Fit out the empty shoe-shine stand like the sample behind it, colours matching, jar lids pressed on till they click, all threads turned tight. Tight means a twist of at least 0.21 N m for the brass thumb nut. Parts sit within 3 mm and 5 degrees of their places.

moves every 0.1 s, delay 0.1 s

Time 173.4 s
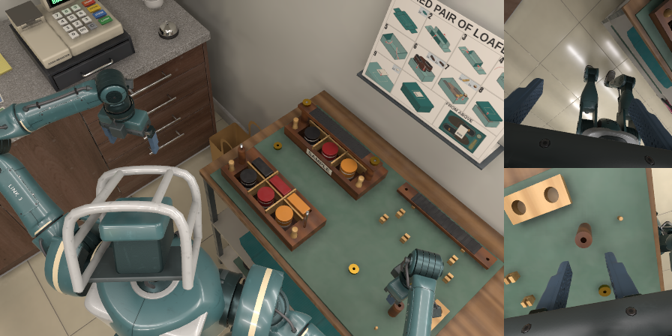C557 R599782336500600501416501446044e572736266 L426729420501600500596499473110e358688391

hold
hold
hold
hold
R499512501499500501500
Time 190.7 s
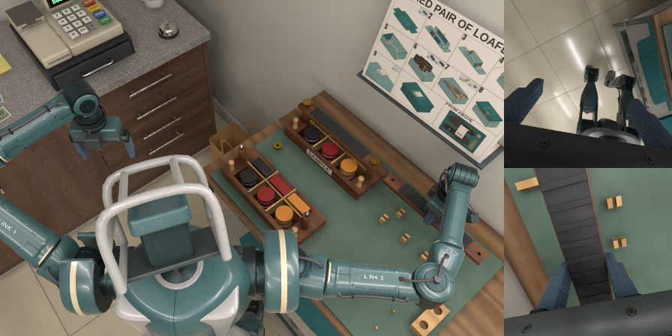C557 R630777395501600500422500438044e600731327 L410729412501600500600499502110e354688365

R461463511
R455477513500500501500
R449490515499500502500
R447498515
R446500515
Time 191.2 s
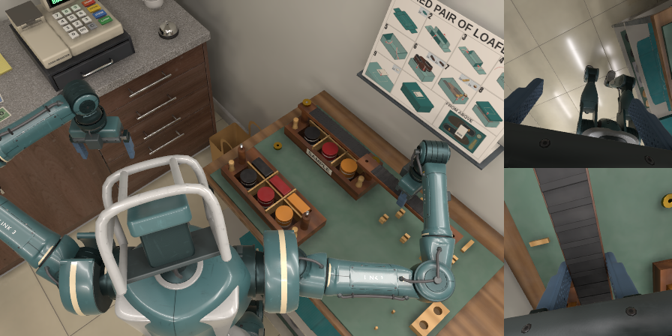C557 R605766402500600499422499438044e600731330 L410729412501600500600499502110e354688365

R446500516
R446500516500500501500
R446500515
R446500515499500502500
R446500515
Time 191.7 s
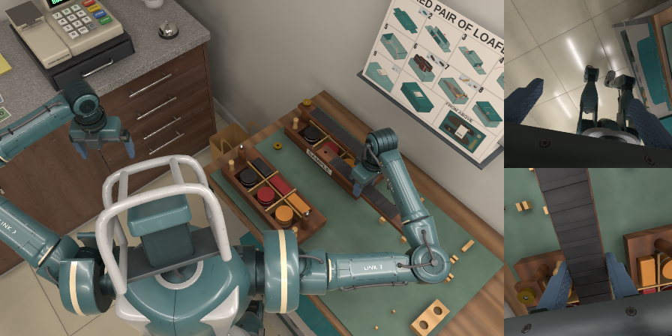C557 R575766410498600498422497438044e600732343 L410729412501600500600499502110e354688365

R446500515e495500536 Le500500500
R447500515
R446499515500500501500
R446500515
R447500515
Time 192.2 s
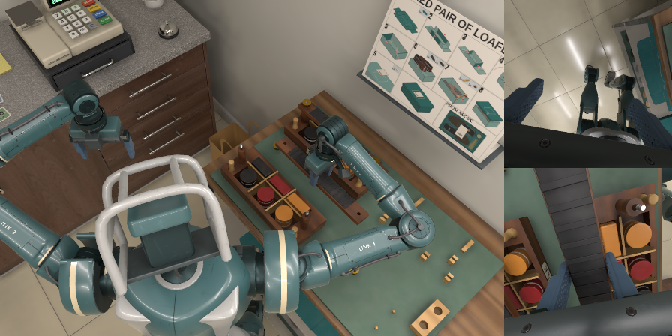C557 R545767418497600497422496438044e595733365 L410729412501600500600499502110e354688365

R447501515500500501500
R448502514
R457507512
R469512509500500501500
R484509504
